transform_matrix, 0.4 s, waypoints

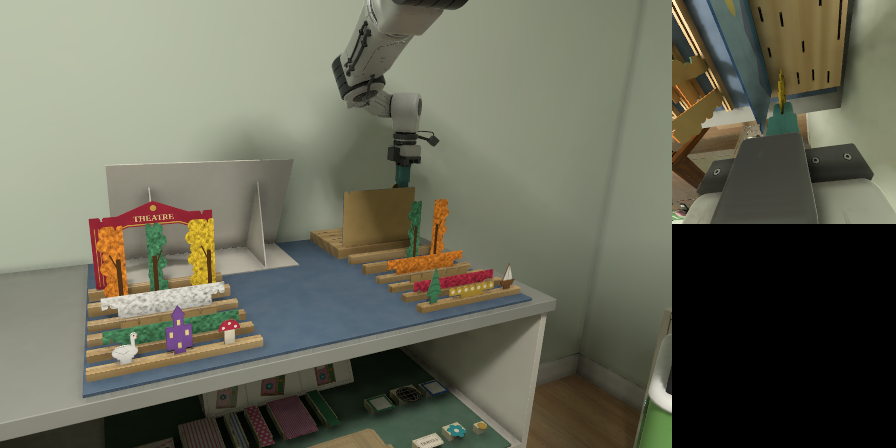R 665 -533 177, 0 0 -100, 91 -42 0, 2. Base. Camera -15 637 427, 59 -76 -26, -78 -62 3
matrix: 0.424 0.906 0.002 0.665 0.906 -0.424 0.001 -0.533 0.001 0.002 -1.000 0.177; gripper: 0.002
base: 0.000 0.000 0.000

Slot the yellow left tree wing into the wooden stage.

matrix: 0.424 0.906 0.001 0.665 0.906 -0.424 0.000 -0.534 0.001 0.001 -1.000 0.174; gripper: 0.012
